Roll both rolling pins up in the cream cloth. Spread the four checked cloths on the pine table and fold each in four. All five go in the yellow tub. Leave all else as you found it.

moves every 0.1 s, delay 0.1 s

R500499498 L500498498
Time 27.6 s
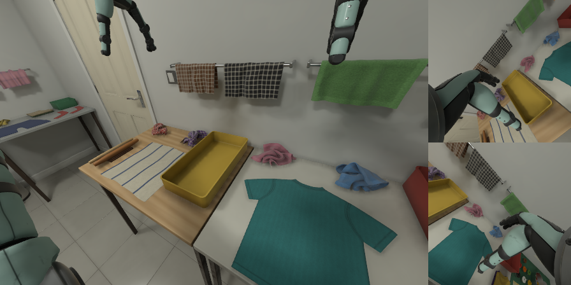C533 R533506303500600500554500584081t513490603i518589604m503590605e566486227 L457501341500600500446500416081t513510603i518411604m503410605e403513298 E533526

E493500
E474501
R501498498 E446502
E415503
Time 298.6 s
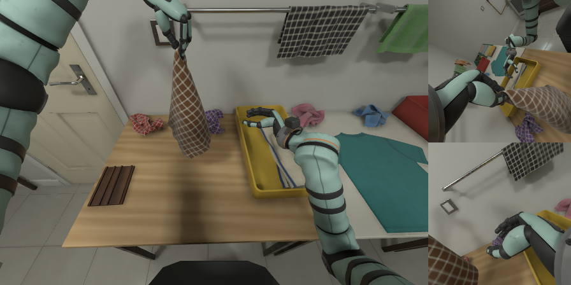C548 R524576342413526541542500591031t513517605i518561606m503561605e577620258 L479533350503599517402500518000t514460603i519455606m504465604e420531302 E500540

hold
hold
hold
hold
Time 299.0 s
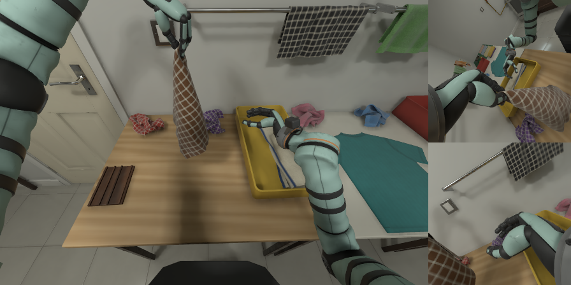C548 R524576342413526541542500591031t513517605i518561606m503561605e577620258 L479533350503598517402500518000t514460603i519455606m504465604e420531302 E500540

hold
hold
hold
hold
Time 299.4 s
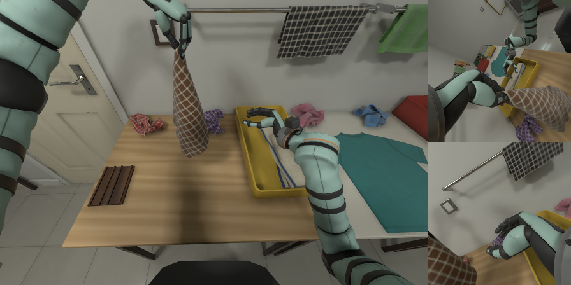C548 R524576342413526541542500591031t513517605i518561606m503561605e577620258 L479533350503598517402500518000t514460603i519455606m504465604e420531302 E500540

hold
hold
hold
hold
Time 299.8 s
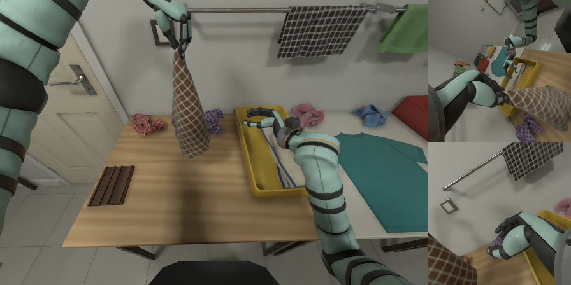C548 R524576342413526541542500591031t513517605i518561606m503561605e577620258 L479533350503598517402500518000t514460603i519456606m504465604e420531302 E500540

hold
hold
hold
hold
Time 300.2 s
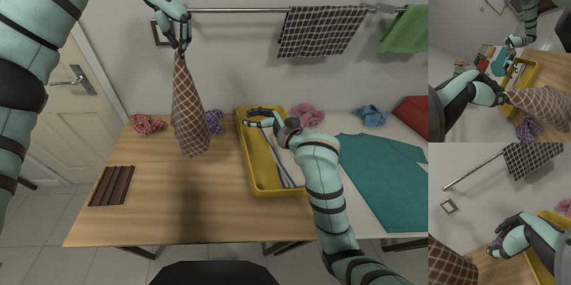C548 R524576342413526541542500591031t513517605i518561606m503561605e577620258 L479533350503599517402500518000t514460603i519455606m504465604e420531302 E500540

hold
hold
hold
hold
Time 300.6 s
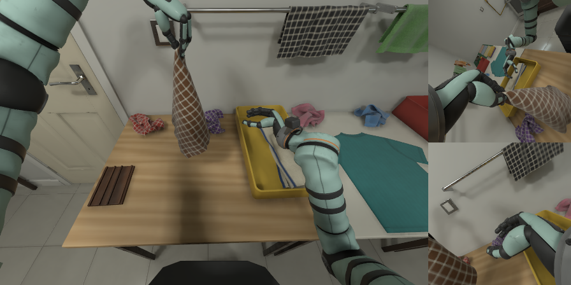C548 R524576342413526541542500591031t513517605i518561606m503561605e577620258 L479533350503599517402500518000t514460603i518455606m504465604e420531302 E500540

hold
hold
hold
hold
